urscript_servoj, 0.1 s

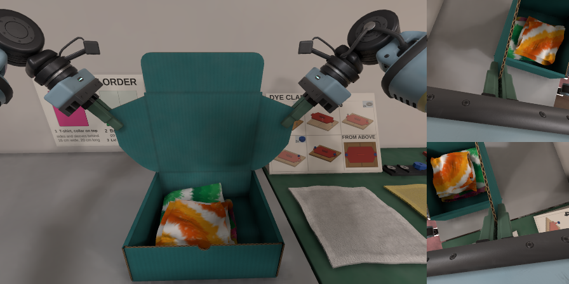R joints 143 29 -78 53 -64 88 -57, 681 -172 254, 19 57 -80, 98 -8 17, 2. L joints 138 36 -67 60 108 -91 -52, 669 221 253, 23 -57 -79, -97 -16 -17, 2. Torso joints 257. Base. Head 0 24. Camera 251 0 392, 91 0 -41, 0 -100 0
servoj([2.5011, 0.5003, -1.3617, 0.9264, -1.1204, 1.5336, -0.9929]) # right
rq_move(249) # right
servoj([2.4096, 0.6203, -1.1717, 1.0474, 1.8895, -1.5939, -0.9125]) # left
rq_move(249) # left
set_torso([0.257])
set_base([0.000, 0.000, 0.0000])
set_head([0.0002, 0.4194])

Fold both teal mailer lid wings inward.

servoj([2.5015, 0.5263, -1.3640, 0.9834, -1.1316, 1.5049, -0.9472]) # right
rq_move(245) # right
servoj([2.4078, 0.6373, -1.1723, 1.0864, 1.8819, -1.5783, -0.8702]) # left
rq_move(245) # left
set_base([0.000, 0.000, 0.0001])
